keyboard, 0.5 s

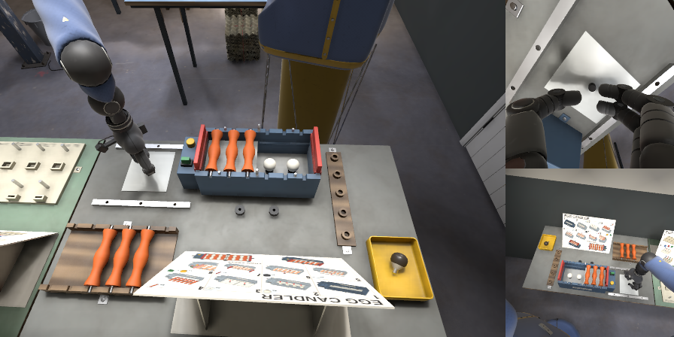R -350 701 494, 0 100 0, -58 0 81, 24, tips 0 -24 158, 15 23 160, -15 22 160. Base. Camera 1570, -2 83 56, 100 2 0

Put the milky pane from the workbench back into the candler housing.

> a2 f1 w3
